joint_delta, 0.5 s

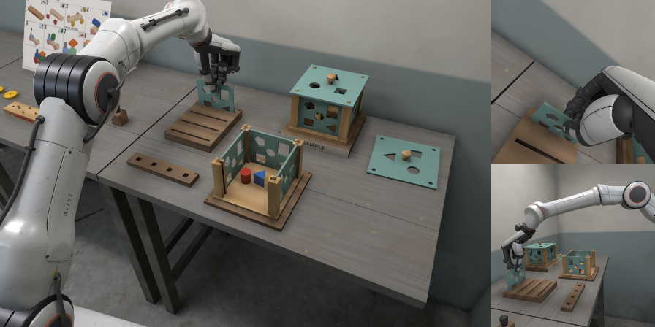R joints -1 45 57 -23 50 5, 883 13 112, 0 1 -100, 98 -19 0, 0, tips 22 57 176, 32 77 178, 10 77 178, -14 57 88, -28 51 84. Torso joints 424. Base. Camera -77 -391 711, 71 23 -67, 28 -96 -3

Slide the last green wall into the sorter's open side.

R528406552516545440500t505537483i497483493m497482491r500500500l501500501 B500500500
